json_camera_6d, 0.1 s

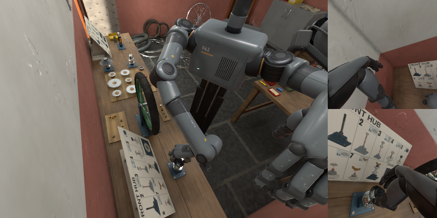R 77 260 739, -5 62 78, -98 -20 10, 33, tips 17 22 123, 26 71 124, 6 71 124, -13 40 67. L 199 87 263, -5 62 79, 56 -63 53, 96, tips 17 13 122, 29 -106 123, 6 -107 125, -18 -107 121. Base. Camera 892, 5 -62 -79
{"right": {"position": [0.077, 0.260, 0.739], "rotation": [-0.217, 0.757, -0.616, -0.975, -0.197, 0.101], "gripper": 0.033, "thumb": [0.017, 0.022, 0.123], "index": [0.026, 0.071, 0.124], "middle": [0.006, 0.071, 0.124], "ring": [-0.013, 0.040, 0.067]}, "left": {"position": [0.199, 0.087, 0.263], "rotation": [-0.825, -0.469, 0.316, 0.563, -0.634, 0.531], "gripper": 0.096, "thumb": [0.017, 0.013, 0.122], "index": [0.029, -0.106, 0.123], "middle": [0.006, -0.107, 0.125], "ring": [-0.018, -0.107, 0.121]}, "base": [0.000, 0.000, 0.000]}

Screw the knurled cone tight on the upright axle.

{"right": {"position": [0.077, 0.260, 0.738], "rotation": [0.207, 0.771, -0.603, -0.977, 0.134, -0.164], "gripper": 0.033, "thumb": [0.017, 0.021, 0.124], "index": [0.026, 0.072, 0.124], "middle": [0.006, 0.072, 0.124], "ring": [-0.013, 0.040, 0.067]}, "left": {"position": [0.199, 0.087, 0.263], "rotation": [-0.825, -0.468, 0.317, 0.563, -0.633, 0.531], "gripper": 0.096, "thumb": [0.017, 0.013, 0.122], "index": [0.029, -0.106, 0.123], "middle": [0.006, -0.107, 0.125], "ring": [-0.018, -0.107, 0.121]}, "base": [0.000, 0.000, -0.001]}
